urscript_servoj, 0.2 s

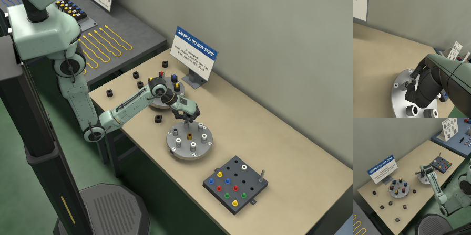R joints 1 -3 123 -15 -85 21, 535 -46 986, 1 -1 -100, 90 -43 2, 8, tips 23 36 129, 24 74 131, 8 53 80, -13 50 70. Torso joints 768. Base. Camera 41 -1093 2328, 25 60 -75, 92 -39 0
servoj([0.0244, -0.0487, 2.1468, -0.2574, -1.4824, 0.3617])
rq_move(238)
set_thumb([0.023, 0.036, 0.129])
set_index([0.024, 0.074, 0.131])
set_middle([0.008, 0.053, 0.080])
set_ring([-0.013, 0.050, 0.070])
set_torso([0.768])
set_base([0.000, 0.000, 0.0000])

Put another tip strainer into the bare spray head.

servoj([0.0241, -0.0527, 2.1399, -0.2580, -1.4707, 0.3657])
rq_move(246)
set_thumb([0.023, 0.039, 0.127])
set_index([0.025, 0.070, 0.129])
set_middle([0.008, 0.053, 0.079])
set_ring([-0.013, 0.051, 0.070])
set_base([0.000, 0.000, -0.0002])
